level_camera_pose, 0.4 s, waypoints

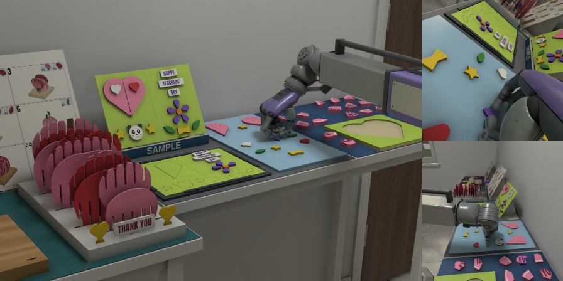R 186 601 1762, 0 100 0, -88 0 -48, 0, tips 18 35 104, 19 59 104, 7 33 80, -8 30 73, -16 31 64. Base. Camera 601, 1 33 95, 100 -2 0
R547650690500600500412500452000t500500500i500500500m500500500r500500500l500500500 B500500500

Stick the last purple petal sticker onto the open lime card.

R546646689500600500409500458000t500502498i501497498m500501497r500499496l500500499
